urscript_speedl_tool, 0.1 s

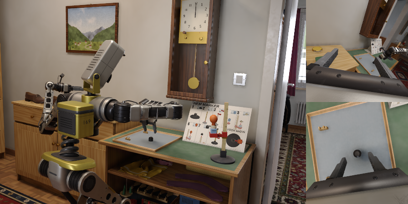R 3 487 1776, 21 91 37, 87 0 -49, 66. L -504 244 1931, 93 7 36, 36 -4 -93, 110. Base. Camera 570, 1 16 99, 100 -4 0

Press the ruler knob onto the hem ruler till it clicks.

speedl(in_tool([-0.027, -0.007, 0.108, 0.00, 0.00, 0.00]), a=5) # right
rq_move(131) # right
speedl(in_tool([0.000, 0.000, 0.000, 0.00, 0.00, 0.00]), a=5) # left
rq_move(0) # left
set_base([0.000, 0.000, 0.00])
